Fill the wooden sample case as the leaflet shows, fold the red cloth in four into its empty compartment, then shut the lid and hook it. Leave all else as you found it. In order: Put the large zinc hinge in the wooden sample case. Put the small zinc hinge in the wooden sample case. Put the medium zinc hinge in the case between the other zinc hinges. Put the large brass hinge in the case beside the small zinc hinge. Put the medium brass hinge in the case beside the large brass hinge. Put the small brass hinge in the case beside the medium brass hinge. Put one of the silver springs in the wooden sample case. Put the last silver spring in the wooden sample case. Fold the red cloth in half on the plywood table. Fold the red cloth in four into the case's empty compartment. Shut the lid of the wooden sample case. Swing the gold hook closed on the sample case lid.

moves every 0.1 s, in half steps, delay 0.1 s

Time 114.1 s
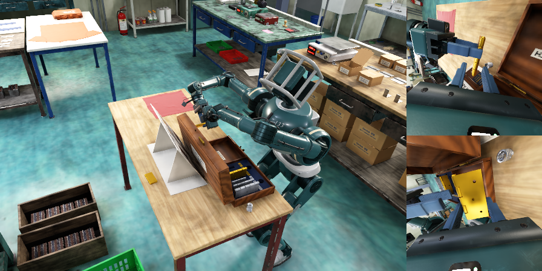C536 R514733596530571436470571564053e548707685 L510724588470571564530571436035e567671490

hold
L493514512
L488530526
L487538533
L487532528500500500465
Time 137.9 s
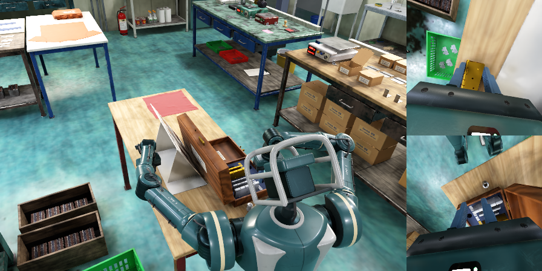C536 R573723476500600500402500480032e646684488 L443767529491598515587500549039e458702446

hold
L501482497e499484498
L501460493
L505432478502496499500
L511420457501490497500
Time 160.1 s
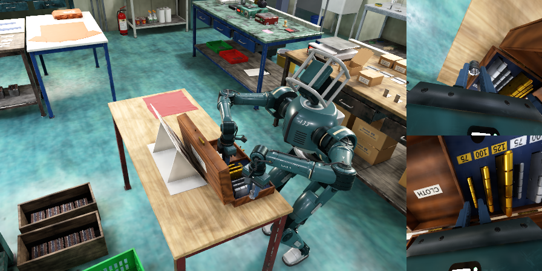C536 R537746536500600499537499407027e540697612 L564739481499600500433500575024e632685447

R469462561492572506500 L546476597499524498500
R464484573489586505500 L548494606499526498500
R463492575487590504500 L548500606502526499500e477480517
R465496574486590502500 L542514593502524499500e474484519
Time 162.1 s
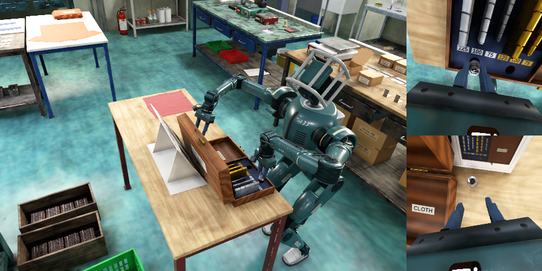C536 R504752602471591471430500571050e565706678 L580751515500600500458500591024e621686452

hold
R497500499 L500502500
R489500490505500496500 L504512503
R477500480510500489500 L504522505
R463502469516500483500 L504528503
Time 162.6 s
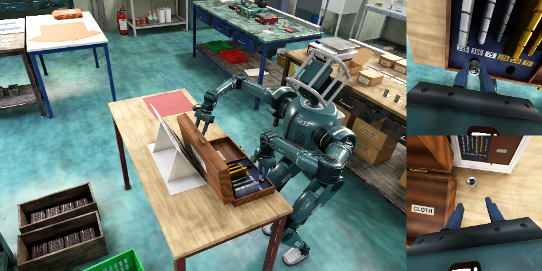C536 R503752600474593473430500571050e561705674 L581753515500600500458500591024e621687452

R456508463520500482500 L503528501
R463520469515500486500 L500526500
R476532478509500491500 L500524500
R486538489 L500514500
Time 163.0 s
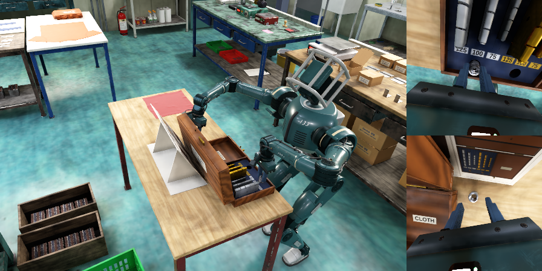C536 R495755594485598484430500571050e550705660 L581759515501600500458500591024e620689452

R492534493
R496520497
hold
hold
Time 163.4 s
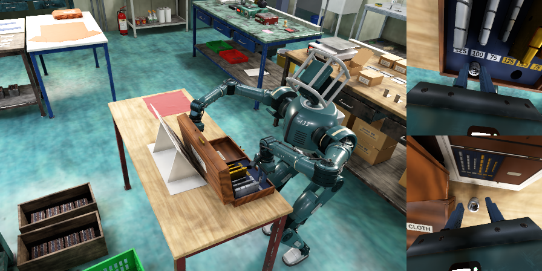C536 R493760592486598485430500571050e549706659 L581759515500600500458501591024e620690452

R500500500500500500460
R500500500500500500460
R498500501500500500460
R498500501500500500460
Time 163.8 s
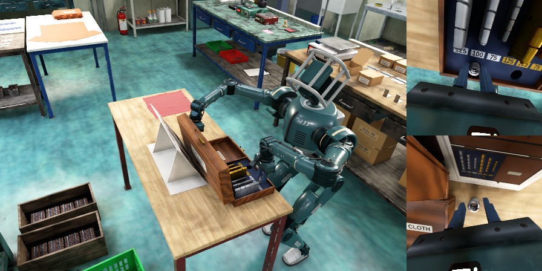C536 R494760593485598485430500571032e549707659 L581759515500600500458500591024e620690452

hold
hold
hold
hold
R500480500 L500508500500500500514
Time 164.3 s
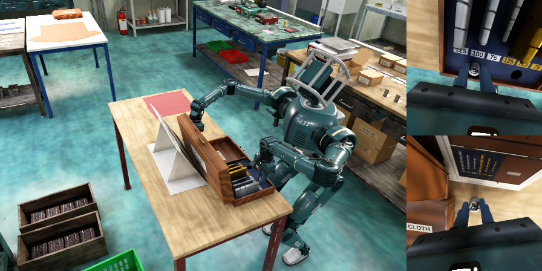C536 R493760593485598485430500571025e549707659 L581759515500600500458500591024e620690452

R504456503
R512424507e507470510
R527402514500502500500e512462516 L500496500
R559406516500510500500e524466533 L501478502
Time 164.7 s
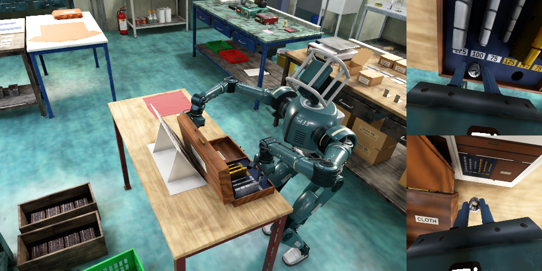C536 R496746594485598485430500571025e551701661 L581760515500600500458501591038e619689452

R590430512502516499500 L500458500500498500500e513476498
R609460492502520499500 L501424497500492500500e520458499
R617488466501522497500 L505406491500482500500e530454497
R613500440499518498500 L510422475500452500500e540464490
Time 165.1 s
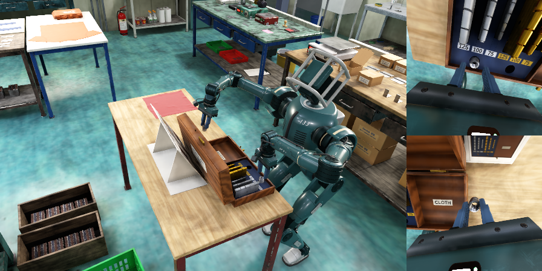C536 R518736593483598488441499580025e556697667 L582745515500600500452500588038e623682452

R604502421499514498500 L518454463502422499500e550476483
R597502410501512497500 L521480457502408499500e550486483
R593502402501510497500 L521490455500406500500e550492480
R589500402500508500500 L521494455499406498500e549496481
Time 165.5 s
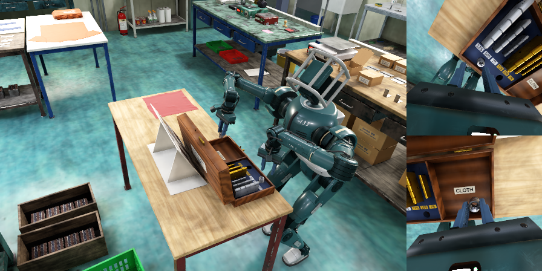C536 R539736574483598490448500586025e549693655 L586739506500600500410500543038e634679448

R586500401498508501500 L521494457499406498500e548498484
R586500401498510501500 L520494459500408500500e547500487
R586502401499510498500 L517494461500416500500e545500487
R581510406499508498500 L514494469500434500500e533500491
